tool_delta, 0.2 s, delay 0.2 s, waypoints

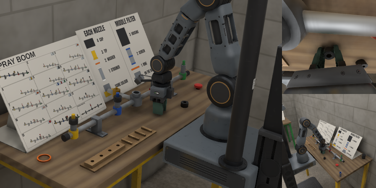R 114 784 1627, 1 100 0, 36 0 93, 29. Base. Camera 798, 2 41 91, 100 -5 0

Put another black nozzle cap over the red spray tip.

R503509430500500500471 B500500500
